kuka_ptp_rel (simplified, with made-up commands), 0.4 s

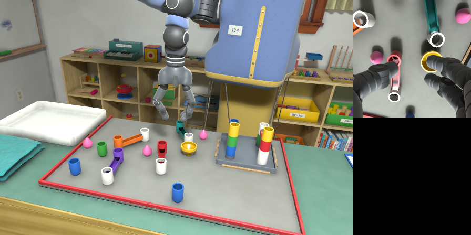R joints 112 34 -113 122 -72 10 60, 631 -118 161, 0 1 -100, -45 89 1, 40, tips 0 -32 177, 15 30 178, -15 30 178. Torso joints 633. Base. Camera 1354 229 548, -81 -38 -44, -44 90 3

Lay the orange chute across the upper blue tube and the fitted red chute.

PTP_REL {A1 1.84, A2 5.44, A3 -5.56, A4 -0.78, A5 2.26, A6 -1.18, A7 19.91}
GRIP(40.2)
